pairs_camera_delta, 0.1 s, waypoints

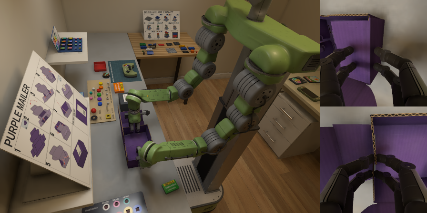R -159 133 1211, -10 72 68, 28 68 -68, 0, tips 19 -2 143, 18 11 144, -18 6 142, -18 -8 144. L -90 275 1034, -22 36 91, 20 93 -32, 39, tips 18 8 147, 18 -47 147, -18 -44 147, -18 7 147. Base. Camera 1767, 11 -73 -68

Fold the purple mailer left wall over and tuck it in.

R: position x=-1 y=+4 z=+4 rotation rx=+0.2 ry=+0.0 rz=-0.2 thumb thumb_x=+0 thumb_y=+15 thumb_z=-10 index index_x=+0 index_y=-14 index_z=-4 middle middle_x=+1 middle_y=-10 middle_z=-5 ring ring_x=+0 ring_y=+12 ring_z=-6 | L: position x=+0 y=+0 z=-1 rotation rx=+0.0 ry=+0.1 rz=+0.0 grip=-1 thumb thumb_x=+0 thumb_y=-1 thumb_z=+0 index index_x=+0 index_y=+2 index_z=-1 middle middle_x=+0 middle_y=+0 middle_z=+0 ring ring_x=+0 ring_y=+0 ring_z=+0 | base forward=+0 left=+0 turn_left=+0.0
